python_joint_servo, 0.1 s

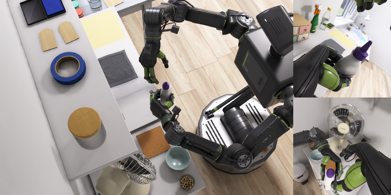R joints 108 28 -57 69 -78 91 -154, 515 -83 354, -22 36 -91, 84 54 1, 68, tips 15 6 124, 24 88 125, 6 89 125, -10 40 66, -21 39 60. L joints 73 17 -47 70 114 -72 24, 504 -58 205, -64 -65 -42, -71 70 1, 36, tips 15 -20 125, 21 -71 125, 4 -72 125, -13 -71 121, -28 -67 109. Torso joints 345. Camera 794 542 1568, -14 -41 -90, -92 40 -4
right.servo_j([1.883, 0.497, -0.995, 1.196, -1.358, 1.585, -2.692])
right.gripper.move(0.068)
right.move_thumb(0.015, 0.006, 0.124)
right.move_index(0.024, 0.088, 0.125)
right.move_middle(0.006, 0.089, 0.125)
right.move_ring(-0.010, 0.040, 0.066)
right.move_little(-0.021, 0.039, 0.060)
left.servo_j([1.281, 0.300, -0.820, 1.225, 1.992, -1.254, 0.421])
left.gripper.move(0.036)
left.move_thumb(0.015, -0.020, 0.125)
left.move_index(0.021, -0.071, 0.125)
left.move_middle(0.004, -0.072, 0.125)
left.move_ring(-0.013, -0.071, 0.121)
left.move_little(-0.028, -0.067, 0.109)
torso.move(0.345)

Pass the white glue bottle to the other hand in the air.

right.servo_j([1.864, 0.503, -0.993, 1.220, -1.356, 1.575, -2.693])
right.gripper.move(0.064)
right.move_thumb(0.015, 0.009, 0.124)
right.move_index(0.024, 0.085, 0.125)
right.move_middle(0.006, 0.086, 0.125)
right.move_ring(-0.010, 0.041, 0.066)
left.servo_j([1.282, 0.300, -0.820, 1.224, 1.992, -1.254, 0.422])
left.gripper.move(0.021)
left.move_thumb(0.017, -0.038, 0.121)
left.move_index(0.021, -0.061, 0.123)
left.move_middle(0.004, -0.067, 0.124)
left.move_ring(-0.013, -0.069, 0.121)
left.move_little(-0.027, -0.067, 0.109)
